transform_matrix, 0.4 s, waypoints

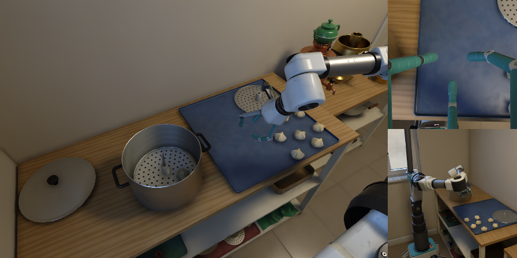R 492 -197 178, 52 1 -85, -47 -83 -30, 55, tips 0 -34 199, 30 17 200, -29 17 200. Base. Camera 72 262 799, 61 -33 -72, -51 -86 -4
matrix: 0.710 -0.472 0.523 0.492 -0.560 -0.829 0.013 -0.197 0.427 -0.302 -0.852 0.178; gripper: 0.055; thumb: 0.000 -0.034 0.199; index: 0.030 0.017 0.200; middle: -0.029 0.017 0.200
base: 0.000 0.000 0.000

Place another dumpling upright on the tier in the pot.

matrix: 0.704 -0.577 0.414 0.477 -0.573 -0.806 -0.149 -0.361 0.420 -0.132 -0.898 0.097
